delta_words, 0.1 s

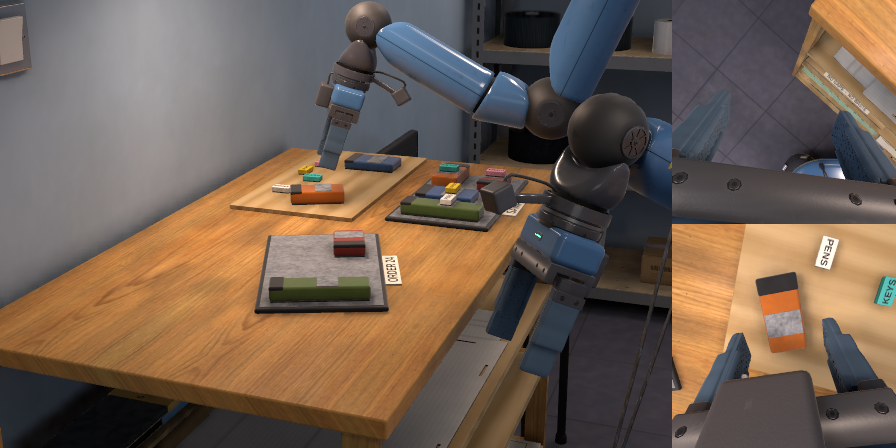R -20 425 1650, -31 95 -1, -5 0 100, 70. L 175 434 927, -37 92 -14, -16 8 98, 94. Base. Camera 512, 0 31 95, 100 2 0

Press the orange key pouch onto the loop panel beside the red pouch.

R left 7 down 23 near 2 L right 0 B500500500
